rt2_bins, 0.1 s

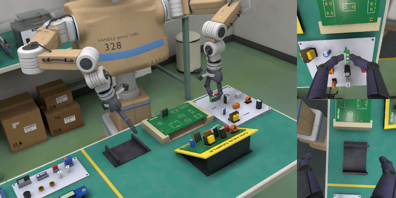R 393 -138 113, -8 33 -94, 98 19 -2, 126, tips 0 -91 135, 0 90 136. L 345 291 67, 0 -1 -100, -99 -17 0, 9, tips 0 14 145, 0 -12 146. Base. Camera 1539 -429 898, -81 28 -51, 38 92 -8

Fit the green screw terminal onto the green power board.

0 128 128 128 128 128 128 0 128 128 128 128 128 128 127 124 130 128 128 103 255 128 128 128 128 128 128 128 128 128
